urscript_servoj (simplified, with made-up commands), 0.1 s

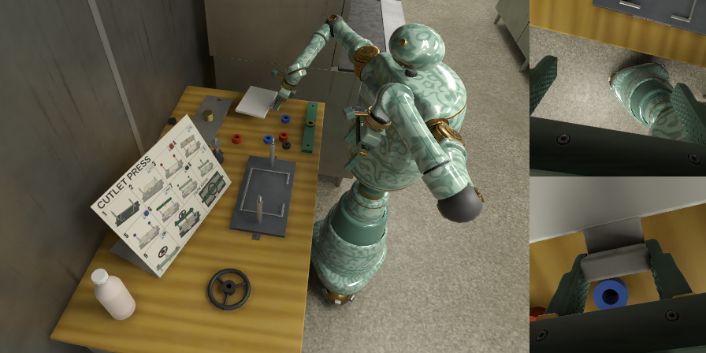R joints 74 95 -97 131 -149 78 60, 323 -451 1018, 28 -20 -94, -58 -81 0, 53. L joints 119 58 -71 128 -111 123 7, 337 207 1338, 31 -14 -94, -43 -90 0, 110. Torso joints 442. Base. Camera 794 820 2051, -21 -62 -76, -96 28 3
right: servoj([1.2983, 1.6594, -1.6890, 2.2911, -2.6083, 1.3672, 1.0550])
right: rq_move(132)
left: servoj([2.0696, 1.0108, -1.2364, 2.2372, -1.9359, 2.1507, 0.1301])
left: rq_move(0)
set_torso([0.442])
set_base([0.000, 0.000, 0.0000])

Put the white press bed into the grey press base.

right: servoj([1.3343, 1.6111, -1.6170, 2.3660, -2.6151, 1.5191, 1.0357])
right: rq_move(156)
left: servoj([2.0692, 1.0123, -1.2362, 2.2380, -1.9357, 2.1501, 0.1295])
set_base([0.000, 0.000, -0.0003])
